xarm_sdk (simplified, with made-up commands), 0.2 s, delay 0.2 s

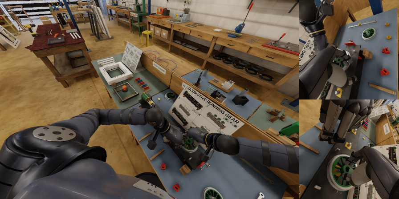R 411 -76 180, 1 0 -100, 51 86 0, 20, tips 16 28 124, 24 63 125, 6 64 125, -10 43 56, -22 42 51. L 329 12 228, 0 0 -100, -17 99 0, 37, tips 15 -21 124, 24 -73 125, 7 -73 125, -10 -40 66, -21 -39 59. Base. Camera 122 36 771, 60 30 -74, 45 -89 0
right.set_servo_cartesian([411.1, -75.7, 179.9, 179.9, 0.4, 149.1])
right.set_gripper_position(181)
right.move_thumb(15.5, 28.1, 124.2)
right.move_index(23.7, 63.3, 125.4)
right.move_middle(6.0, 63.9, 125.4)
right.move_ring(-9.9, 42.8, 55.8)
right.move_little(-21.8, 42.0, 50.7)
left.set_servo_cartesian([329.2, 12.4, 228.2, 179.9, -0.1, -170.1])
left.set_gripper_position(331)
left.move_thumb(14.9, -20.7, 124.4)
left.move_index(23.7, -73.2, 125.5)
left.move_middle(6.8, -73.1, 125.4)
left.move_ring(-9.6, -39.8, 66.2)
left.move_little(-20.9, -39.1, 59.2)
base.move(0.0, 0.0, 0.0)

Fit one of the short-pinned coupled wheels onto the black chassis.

right.set_servo_cartesian([408.9, -69.4, 171.7, 179.7, 0.1, 151.4])
right.set_gripper_position(48)
right.move_thumb(16.6, 60.1, 111.2)
right.move_index(20.9, 47.0, 119.4)
right.move_middle(5.0, 46.5, 117.4)
right.move_ring(-10.0, 43.1, 55.7)
right.move_little(-21.3, 41.7, 50.9)
left.set_servo_cartesian([328.2, 11.8, 227.8, 179.9, -0.1, -170.1])
left.set_gripper_position(335)
left.move_thumb(15.1, -19.8, 124.4)
left.move_index(23.7, -72.9, 125.5)
left.move_middle(6.8, -73.2, 125.3)
left.move_ring(-9.7, -39.7, 66.1)
left.move_little(-20.6, -39.1, 59.2)
